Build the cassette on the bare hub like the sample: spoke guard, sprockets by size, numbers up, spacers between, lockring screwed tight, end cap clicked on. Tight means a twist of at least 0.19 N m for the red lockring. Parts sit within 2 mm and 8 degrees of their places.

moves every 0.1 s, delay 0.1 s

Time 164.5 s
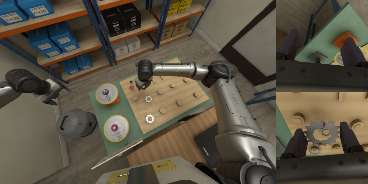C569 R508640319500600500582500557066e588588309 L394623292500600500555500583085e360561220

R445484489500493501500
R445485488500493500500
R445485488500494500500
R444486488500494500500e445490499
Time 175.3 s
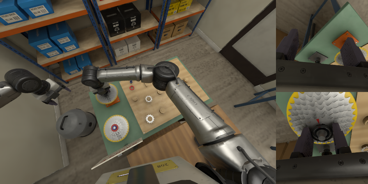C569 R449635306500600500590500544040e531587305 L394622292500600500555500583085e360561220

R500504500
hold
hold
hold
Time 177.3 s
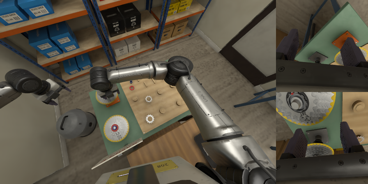C569 R466627297499600501590500544067e544584310 L394623292500600500555500583085e360561220

R551503472
R551506472499499499503
R550512473
R548519474
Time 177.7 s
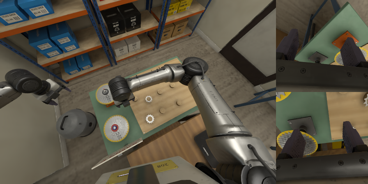C569 R487628286500600500589500545076e562587312 L394623292500600500555500583085e360562220

R545527476e539515493
R542533477500499500500
R540536478
R538539479
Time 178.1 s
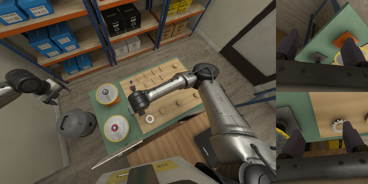C569 R505640277500600501589500546076e578594310 L394623292500600500555500583085e360562220

R536539480
R533537482
R527529485
R520521489500499500500
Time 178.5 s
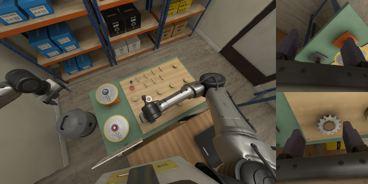C569 R519655269500600500589500546076e592603303 L394623292500600500555500583085e360562220

R510511495
hold
R500500500
R500500500
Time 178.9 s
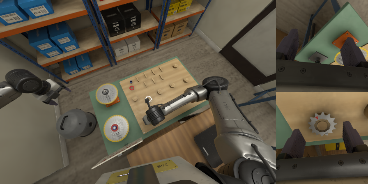C569 R523659267500600500588500547076e598606299 L394623292500600500555500583085e360562220

R500501500
R500507500
R500514500499499500500
R501517500e500504498
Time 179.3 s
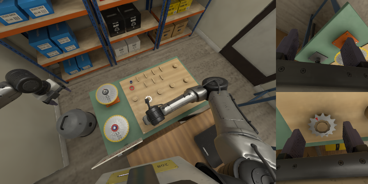C569 R523661267500600500588500547076e598606299 L394623292500600500555500583085e360562220

R501515500
R500509500
hold
hold
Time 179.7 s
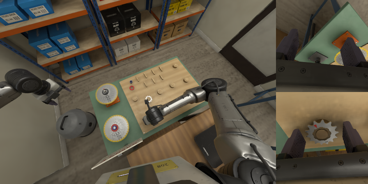C569 R523666267500600500588500548076e598608298 L394622292500600500555500583085e360561220

R500500500500500500474
hold
hold
hold
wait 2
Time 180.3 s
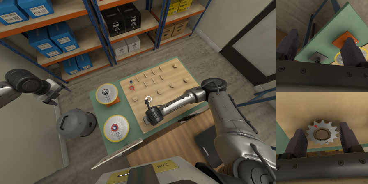C569 R523666267500600500588500548061e598608298 L394622292500600500555500583085e360561220

hold
hold
R500498500
R500492500
R500486500
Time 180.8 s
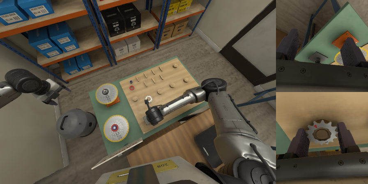C569 R523666267500600500588500548058e598608298 L394622292500600500555500583085e360561220

R500482501
R500483500
R500489500
hold
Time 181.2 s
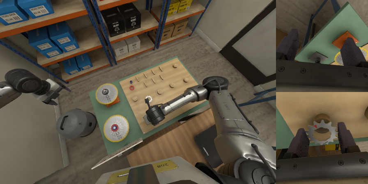C569 R523659267500600500588500548058e598605300 L394622292500600500555500583085e360561220

hold
hold
R493495506
R483489512500501499500
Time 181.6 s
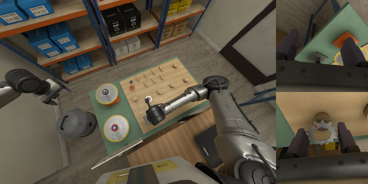C569 R523658267500600500588500548058e598605300 L394622292500600500555500583085e360561220

R471482520501503499500
R463478526501504500500
R459475529500504500500e466483517
R458474529500504501500
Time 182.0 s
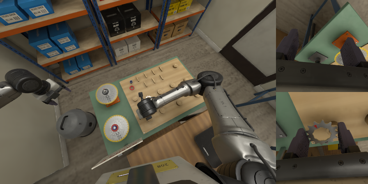C569 R511651275501600500590499544058e588602304 L394622292500600500555500583085e360561220

R458473530500504501500
R458473530500504500500
R458473530500504500500
R457473529500504500500
